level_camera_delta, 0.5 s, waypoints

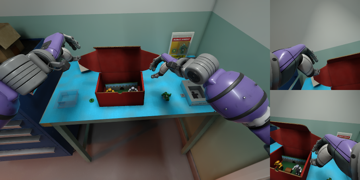R 80 362 446, -53 82 22, 2 -25 97, 24, tips 15 27 124, 24 66 125, 6 66 125, -10 40 66. L -216 257 431, 24 70 67, 25 62 -74, 24, tips 15 -28 124, 24 -66 125, 6 -66 125, -10 -41 66. Base. Head -8 47. Camera 556, 0 73 68, 100 0 0

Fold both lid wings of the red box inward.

R555457564500506514500t500500500i500499500m500500500r500500499 L444544550472516471501t500500500r500500500 B500500500
